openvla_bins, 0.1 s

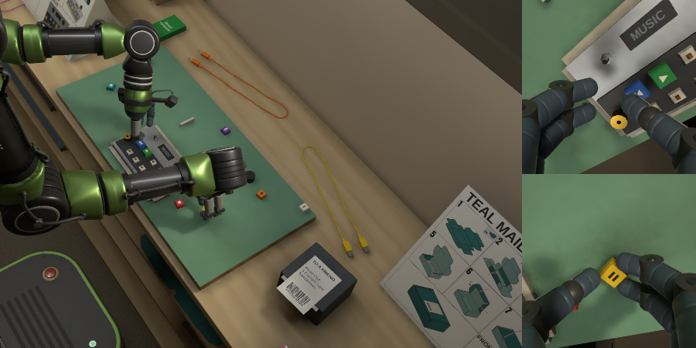R -122 70 1377, -10 59 80, 48 74 -48, 12, tips 0 -15 145, 12 14 147, -12 14 146. L -275 -109 1453, -8 49 87, -15 86 -49, 20, tips 0 19 146, 12 -18 147, -12 -18 147. Base. Camera 1215, 10 -59 -80

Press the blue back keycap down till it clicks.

128 128 128 128 128 128 0 128 128 128 128 128 128 128 128 128 128 129 129 127 127 128 67 128 128 128 128 128 128 128 128 128 128 128 128
